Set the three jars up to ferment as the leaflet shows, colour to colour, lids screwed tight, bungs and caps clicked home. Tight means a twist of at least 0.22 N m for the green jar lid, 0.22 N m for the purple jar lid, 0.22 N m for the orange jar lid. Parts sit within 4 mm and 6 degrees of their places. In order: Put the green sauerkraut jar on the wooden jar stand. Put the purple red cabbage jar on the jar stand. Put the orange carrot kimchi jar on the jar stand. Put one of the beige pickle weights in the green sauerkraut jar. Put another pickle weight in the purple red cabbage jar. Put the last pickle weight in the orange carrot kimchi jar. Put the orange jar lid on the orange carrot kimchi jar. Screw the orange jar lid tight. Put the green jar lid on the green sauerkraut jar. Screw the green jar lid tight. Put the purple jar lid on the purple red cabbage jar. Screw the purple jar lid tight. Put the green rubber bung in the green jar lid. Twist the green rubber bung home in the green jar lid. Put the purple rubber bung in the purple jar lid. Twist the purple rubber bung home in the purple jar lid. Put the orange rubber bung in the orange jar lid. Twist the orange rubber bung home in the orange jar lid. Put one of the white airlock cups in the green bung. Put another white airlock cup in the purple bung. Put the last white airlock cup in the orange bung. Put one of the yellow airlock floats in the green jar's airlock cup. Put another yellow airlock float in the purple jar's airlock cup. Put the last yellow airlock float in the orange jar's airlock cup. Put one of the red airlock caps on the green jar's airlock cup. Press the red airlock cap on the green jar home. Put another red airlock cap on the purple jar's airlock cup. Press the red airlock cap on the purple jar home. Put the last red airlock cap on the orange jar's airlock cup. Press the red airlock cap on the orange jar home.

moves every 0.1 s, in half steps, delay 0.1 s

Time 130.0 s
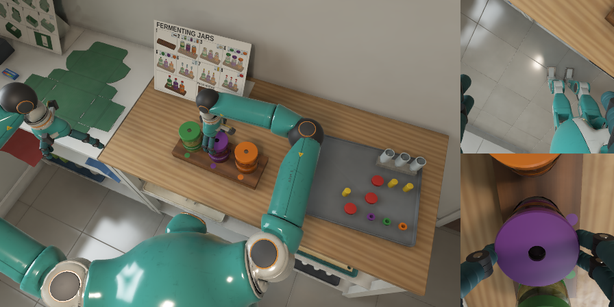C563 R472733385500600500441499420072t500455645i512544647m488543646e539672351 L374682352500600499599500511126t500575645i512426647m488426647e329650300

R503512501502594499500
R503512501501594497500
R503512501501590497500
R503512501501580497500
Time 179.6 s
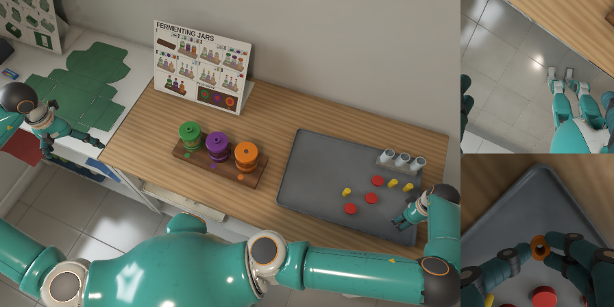C563 R622749315500600500420500439012t500486644i512516646m488514646e585658258 L374682352500600499599500511126t500575645i512426647m488426647e329649300

R404474545500446500500m500499499e497498493
R404476545501446502500t500504499i500495498m500498498e500502500
R404476545501448502500t500505498i500494498m500497498e502502510
R404476545501448502500t500507498i500493497m500496498e504502518
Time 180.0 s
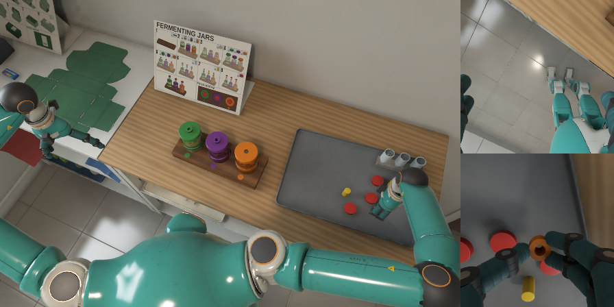C563 R601743325500600500450500413013t500485644i512515646m488514646e585658258 L374682353500600499599500511126t500575645i512426647m488426647e329650300

R404476545500446500500t500509497i500492497m500494498e508504527
R403476543498446501500t500510496i500491497e508504536
R404474545501448502500e509504542
R404478545499448503500t500508497i500492497e509504551
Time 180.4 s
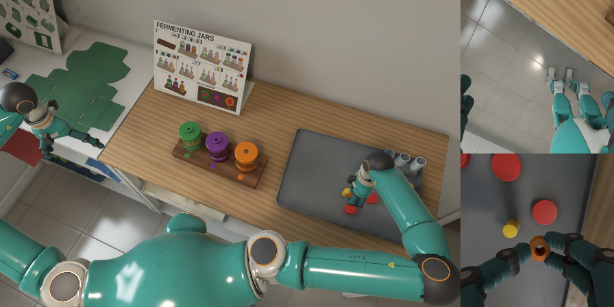C563 R581738334500600500488500401011t500486644i512515646m488514645e587658265 L374682352500600499599500511126t500575645i512426647m488426647e329650300

R404474545501448502500t500506498m500495499e508504558
R403478543500448500500i500493498m500496499e504504569
R404476545500448500500t500505498i500494498m500497499
R404478545499446503500t500505498i500495498
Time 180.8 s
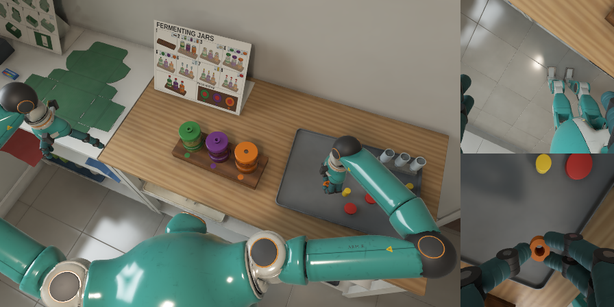C563 R560733344500600500526500403011t500486644i512515646m488513646e588659280 L374682353500600499599500511126t500575645i512426647m488426647e329650300

R405474547501446502500t500504498i500496498m500498499
R404476545501448502500t500503499i500496499m500499500
R403476543500448500500
R404476545500448500500t500506498i500494498m500497499
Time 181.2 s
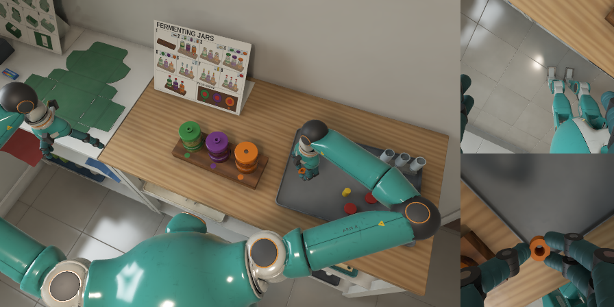C563 R539728354500600500562500421012t500485644i512515646m488514646e584660299 L374682352500600499599500511126t500575645i512426647m488426647e329650300

R407476546501448502500e459492592
R404476545501448502500t500505498i500494498
R404474545501448502500i500495498m500497499
R406478544500448500500t500504498
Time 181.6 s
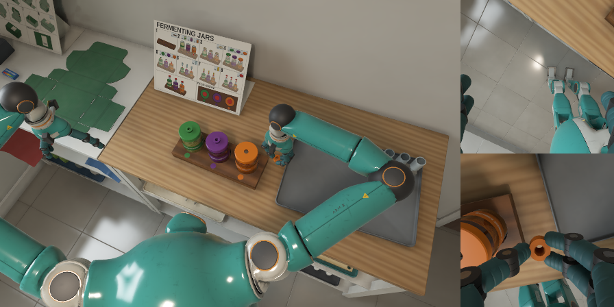C563 R518722364500600500587500451012t500485644i512515646m488514646e574659319 L374681352500600500599500511126t500575645i512426647m488426647e329649300

R413478541502452499500m500498499
R426484535500460500500
R451500523501476502500t500506498i500494498m500496499
R475514512501490502500t500508497i500493497m500495498
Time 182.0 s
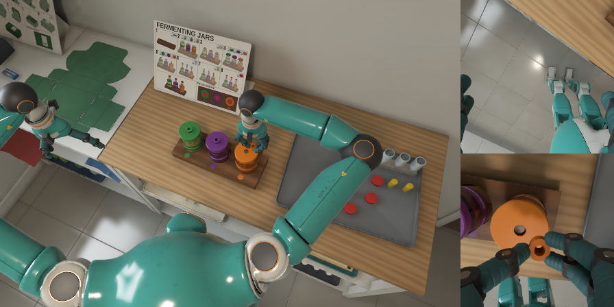C563 R501719373500600499598500481012t500485644i512515646m488514646e563659333 L374682353500600499599500511126t500575645i512426647m488426647e329649300

R493514503t500509497i500492497m500494498
Rt500510497i500491497m500493498
Rt500509497m500494498
Rt500508497i500492497
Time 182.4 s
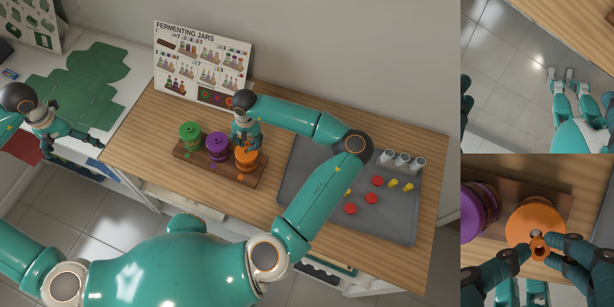C563 R499721373499600500599501483011t500486644i512515646m488513646e562660334 L374682353500600499599500511126t500575645i512426647m488426647e329649300

R500502500t500505498i500495498m500497499
R496510500t500503499i500496499m500498499
R493520499t500502499i500497499m500499499e495500504
R495526498t500501500m500499500
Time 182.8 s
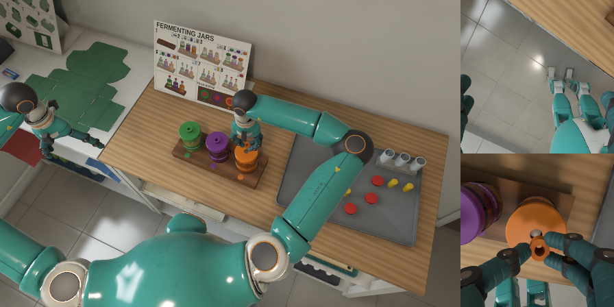C563 R498722373499600500599501483012t500486644i512515646m488514646e562660334 L374682352500600499599500511126t500575645i512426647m488426647e329649300

R497526499i500497499
R500526500t500504499i500496499
R500518500
R500510500t500504498i500497499
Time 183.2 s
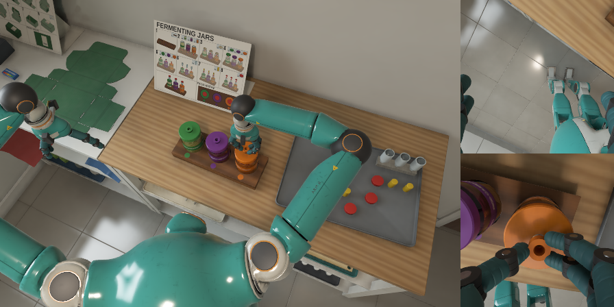C563 R498728373499600500599501483014t500484645i512515646m488514646e562662335 L374682352500600499599500511126t500575645i512426647m488426647e329649300

Rt500503499i500497499m500499500
Rt500502499i500498499m500500499
Rt500503499i500497499
R500502500500504500500t500504499i500496499m500498500
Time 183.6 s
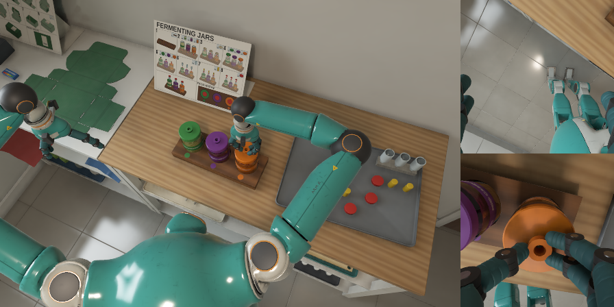C563 R498728373499600500599501483015t500484645i512516646m488515646e562662335 L374682352500600499599500511126t500575645i512426647m488426647e329649300

R501502502500524500500t500507497i500494498m500496499
R501502502500548500500t500511496i500491497m500493498
R502502504500572500500t500510496
R500502504499586498500t500509497
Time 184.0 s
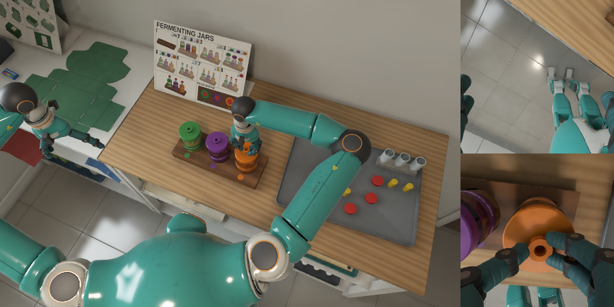C563 R498728373499600500592501460014t500485645i512516646m488515646e562662335 L374682352500600499599500511126t500575645i512426647m488426647e329650300

R500500504499580498500t500508497e497488499
R501500502500562500500i500492497m500494498
R501498502502536499500i500492498
hold
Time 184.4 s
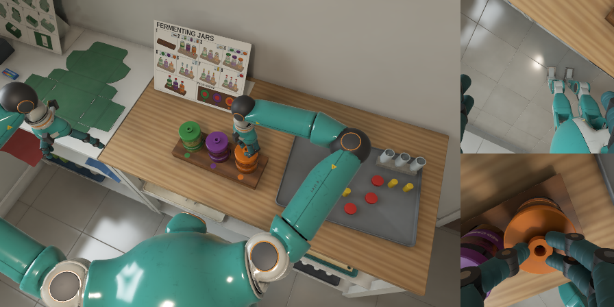C563 R498728374499600500559500420014t500485645i512516646m488515646e561660335 L374682352500600499599500511126t500575645i512426647m488426647e329650300

R500500500i500493498m500495498
Rt500507497
Rt500506498i500494498m500496499
R499498498
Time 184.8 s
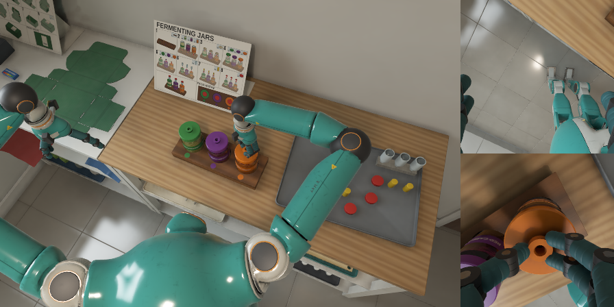C563 R498728374500600500558500418014t500484645i512516647m488515646e561660335 L374682353500600499599500511126t500575645i512426647m488426647e329650300

R499496498
hold
R499500498t500506498
R499502498t500505498m500497499
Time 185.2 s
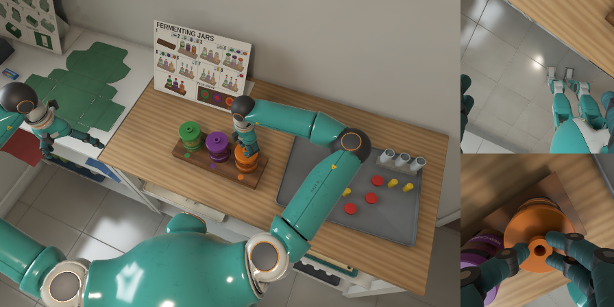C563 R498728374500600500558500419015t500484645i512516647m488515646e561660335 L374682352500600499599500511126t500575645i512426647m488426647e329650300

R499504498i500495498
hold
hold
Rt500506498
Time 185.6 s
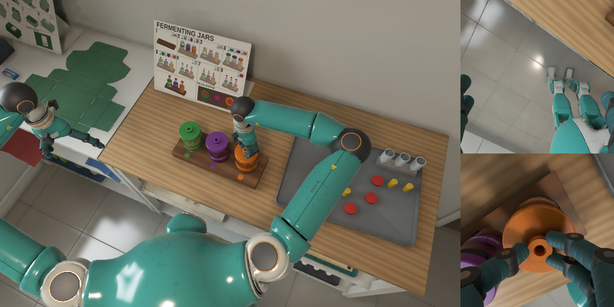C563 R498728374500600500558500419015t500484645i512516646m488515646e561660335 L374682353500600499599500511126t500575645i512426647m488426647e329650300

Ri500494498m500496499
Rt500507498
R500502500
R500504500
hold
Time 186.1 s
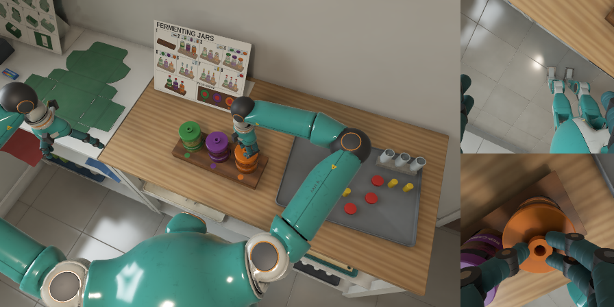C563 R498729374500600500558500419014t500484645i512516646m488515646e561660335 L374682353500600499599500511126t500575645i512426647m488426647e329650300

Rt500505498i500495499m500497499
Rt500504498i500496499m500498499
Rt500503499
Rt500502499i500497499m500499500
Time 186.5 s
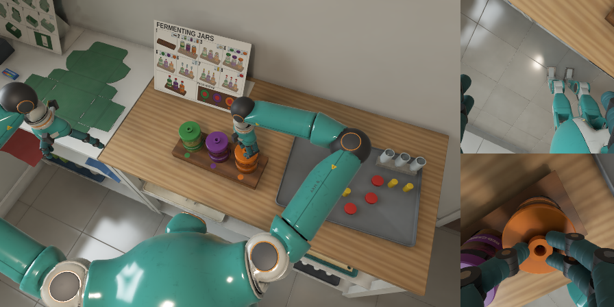C563 R498729374500600500558500419015t500484645i512516647m488515646e561660335 L374682353500600499599500511126t500575645i512426647m488426647e329650300

Rt500501500i500499500
Rt500499500i500501500m500501500
Rt500498500i500502500m500502500
Rt500497500i500504500m500504500
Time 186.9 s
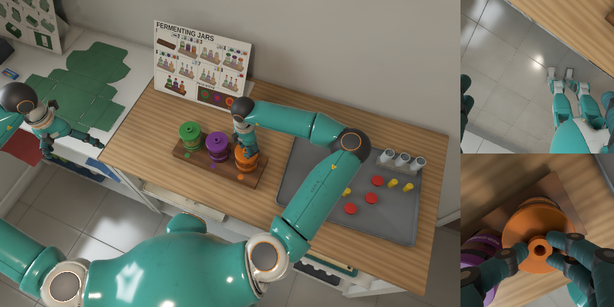C563 R498729374500600500558500419017t500483645i512518647m488517647e561660335 L374682352500600499599500511126t500575645i512426647m488426647e329650300

Rt500496500i500504500m500504500
Ri500504500
Rt500497500
hold
R500498500
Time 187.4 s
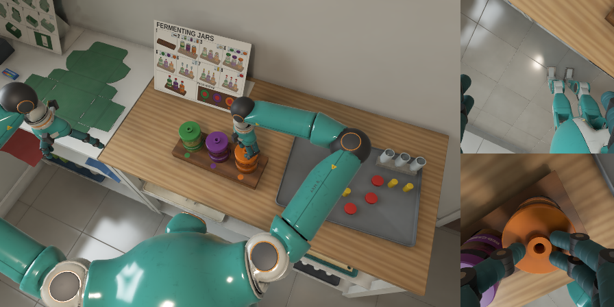C563 R498729374500600500558500419025t500479645i512522647m488520647e561660335 L374682353500600499599500511126t500575645i512426647m488426647e329650300

R503498501
R504496500i500499500m500501500
R506496499
R504498498
hold
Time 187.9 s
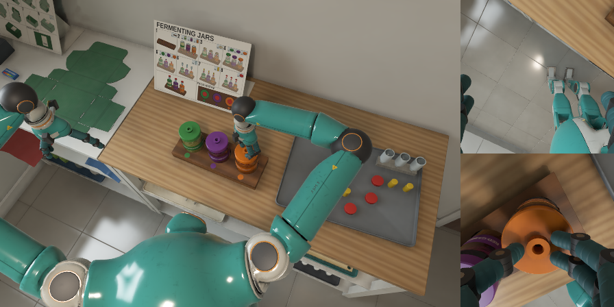C563 R499728373500600500558500419026t500478645i512521646m488521647e562660334 L374682352500600499599500511126t500575645i512426647m488426647e329650300

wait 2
Rt500504500i500495500m500495500
hold
Rt500504500i500495500m500495500
Rt500503499i500498499m500497499
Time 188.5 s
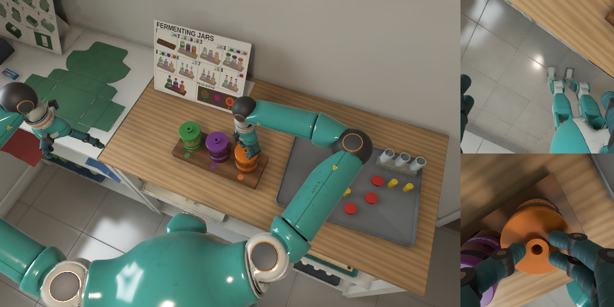C563 R499728373500600500558500419019t500481645i512517647m488517647e562660334 L374682352500600499599500511126t500575645i512426647m488426647e329650300

Rt500512495i500491496m500491496
R500502500t500518492i500487495m500486494
R500504500t500512496i500492498m500491497
Rt500504499i500497500m500495499
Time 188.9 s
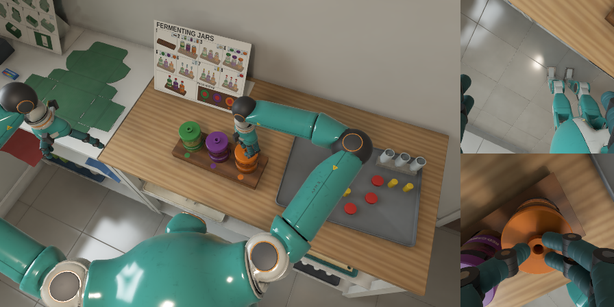C563 R499728373500600500558500419006t500489642i512511644m488513645e562660334 L374682352500600499599500511126t500575645i512426647m488426647e329649300

R502506499498512501500t500504499i500497499m500495499
R502506499498536501500t500505498m500494498
R502504499499560498500t500506498i500496498m500493498
R503504501499578498500i500495498m500493497
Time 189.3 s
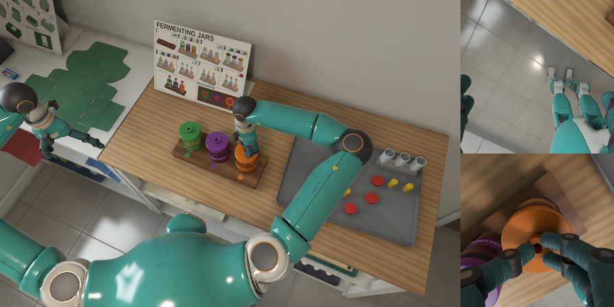C563 R499728373499600500543501410006t500489642i512511645m488513645e562660334 L374682352500600499599500511126t500575645i512426647m488426647e329650300

R503504501499588498500t500505498i500496499m500494498
R504504500500592500500t500503499i500497499m500495498
R504504500500592500500t500501500i500498500m500497499
R503504501499592498500i500499500
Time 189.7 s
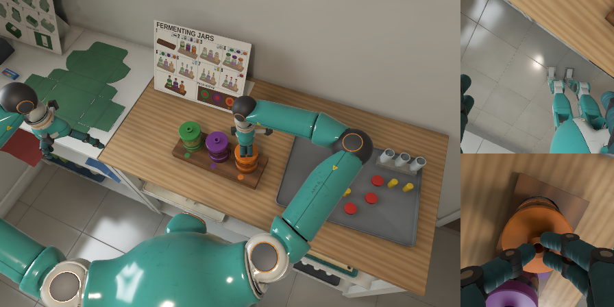C563 R499728373499600500481500402006t500490642i512511645m488513645e562659334 L374682352500600499599500511126t500575645i512426647m488426647e329650300

R502504499499590498500t500499500i500501500m500498499
R500504500500576500500
R501504502500558500500t500498501i500502500m500498500
R502504504499532498500t500502500i500499500m500496500
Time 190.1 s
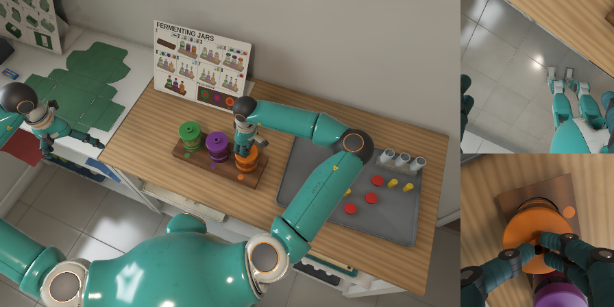C563 R499728373499600500430499428007t500489643i512511645m488514645e562659334 L374682352500600499599500511126t500575645i512426647m488426647e329650300

Rt500505499i500495499m500493499
R503502501500502500500m500492498
Rt500502499i500496499m500494498
Rt500499501i500499500m500497499
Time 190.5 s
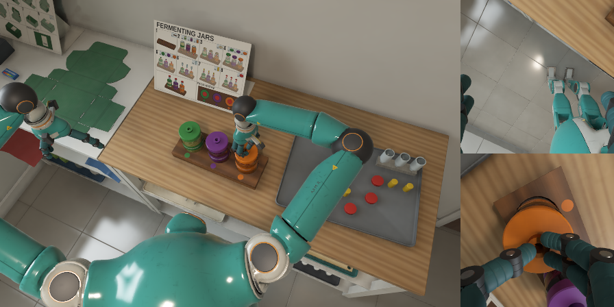C563 R499728373499600500424499435005t500490643i512511645m488514646e562658334 L374682352500600499599500511126t500575645i512426647m488426647e329650300

R503500501t500497501i500501500m500498499
Rm500499499
R503500501t500494502i500504501m500501500
Rt500491502i500507501m500505500
Rt500490502i500508501m500506500
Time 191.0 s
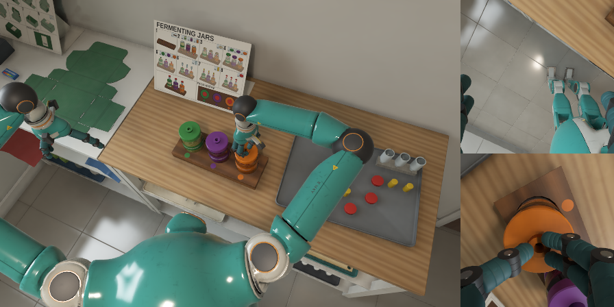C563 R499727373499600500424499435013t500485645i512514646m488515646e562658334 L374682353500600499599500511126t500575645i512426647m488426647e329650300

Rt500493501m500506500
Ri500504500
hold
hold
R500494500t500494500i500506500m500506500
